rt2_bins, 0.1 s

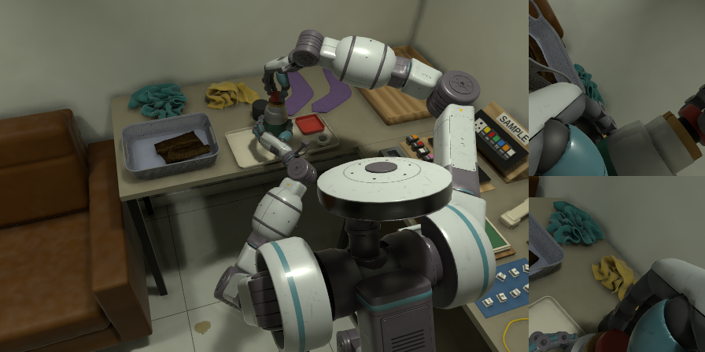R 858 -21 1040, 0 -1 -100, 93 38 0, 36, tips 22 29 153, 30 85 154, 6 86 154. L 845 -19 919, 92 -40 0, -40 -92 -2, 78, tips 26 -10 154, 31 -109 155, 6 -108 154. Base. Camera -271 370 1890, 65 -20 -73, -28 -96 2

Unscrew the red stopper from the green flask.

0 128 128 128 127 128 158 208 128 127 128 128 128 128 128 129 129 128 128 128 128 128 128 118 128 128 128 128 128 128 128 128 128 128 128 128
